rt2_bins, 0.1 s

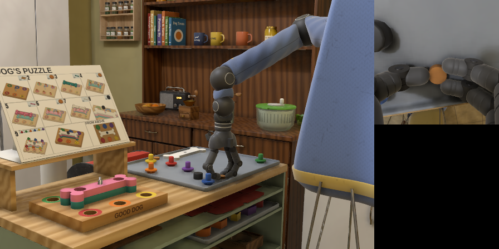R 618 -282 887, 0 0 -100, -30 -95 0, 14, tips 0 -21 158, 15 16 160, -15 16 159. Base. Camera -244 1116 1338, 58 -80 -15, -81 -59 1

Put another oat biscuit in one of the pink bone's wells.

0 128 128 129 128 128 128 255 128 128 128 128 127 128 128 127 128 128 128 128
